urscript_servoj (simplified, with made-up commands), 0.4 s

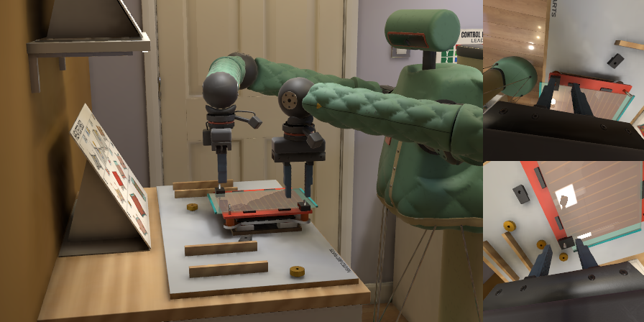R joints 105 -2 -93 80 -74 89 -92, 710 304 107, -1 0 -100, 12 99 0, 46. L joints -34 100 48 124 104 -96 -51, 562 479 107, 0 0 -100, 100 -4 0, 32. Torso joints 486. Base. Camera 871 1804 501, -13 -96 -23, -99 14 -1
right: servoj([1.8404, -0.0265, -1.6217, 1.4001, -1.2969, 1.5564, -1.6028])
right: rq_move(148)
left: servoj([-0.5998, 1.7371, 0.8375, 2.1653, 1.8095, -1.6784, -0.8905])
left: rq_move(180)
set_torso([0.486])
set_base([0.000, 0.000, 0.0000])

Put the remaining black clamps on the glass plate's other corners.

right: servoj([1.9005, 0.0203, -1.6629, 1.5332, -1.2398, 1.4970, -0.9917])
left: servoj([-0.6880, 1.8648, 0.8150, 1.9519, 1.8129, -1.5762, -1.3375])
set_base([0.000, 0.000, 0.0006])
